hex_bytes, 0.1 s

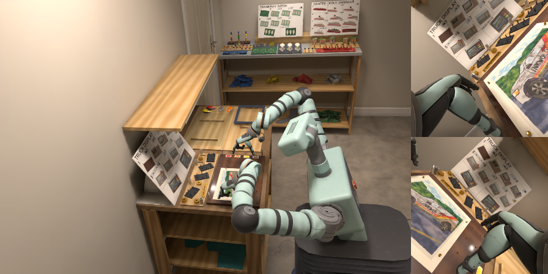R 89 974 1393, 0 100 0, -98 0 21, 61, tips 13 -11 103, 13 89 104, 5 37 62. L 1 1030 1140, -2 100 1, 98 2 -21, 59, tips 13 10 103, 13 -85 105, 5 -37 62. Base. Camera 1085, -5 53 85, 100 10 0

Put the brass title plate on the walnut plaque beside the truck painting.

8008008008008008003FF8008008008008008008008008007FE7FA7D780080080044F800800800800800800800800800800800800
